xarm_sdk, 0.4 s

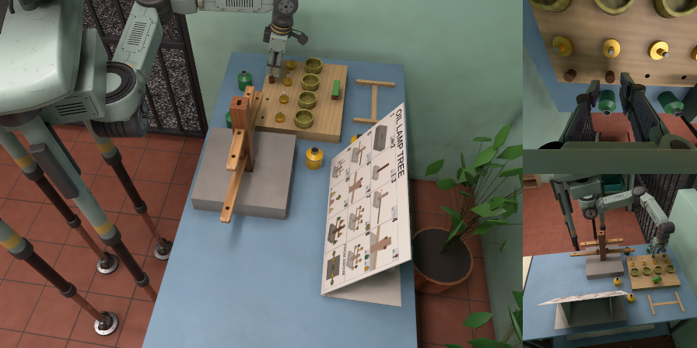R 661 304 107, -14 5 -99, -33 -94 0, 33. Base. Camera 454 -759 1033, 8 57 -82, 98 -18 -4
arm.set_servo_cartesian([661.4, 303.7, 106.5, -179.9, 8.4, -19.3])
arm.set_gripper_position(236)
base.move(0.0, 0.0, 0.0)

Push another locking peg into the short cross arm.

arm.set_servo_cartesian([662.0, 302.8, 96.1, -180.3, 8.0, -19.9])
base.move(0.0, 0.3, 0.0)
